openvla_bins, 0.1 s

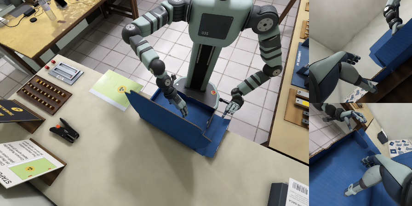R 128 28 832, 2 45 89, 77 56 -30, 81, tips 13 -11 103, 17 89 104, 3 90 105, -10 90 102. L 375 62 823, -66 70 -27, 11 45 89, 81, tips 13 11 103, 18 -89 104, 3 -90 105, -11 -90 102. Base. Camera 1606, -6 -48 -87

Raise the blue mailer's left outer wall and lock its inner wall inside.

128 132 138 128 128 128 255 128 128 128 128 128 128 128 128 128 128 128 128 122 133 126 128 128 128 255 128 128 128 128 128 128 128 128 128 128 128 128 128 128 128
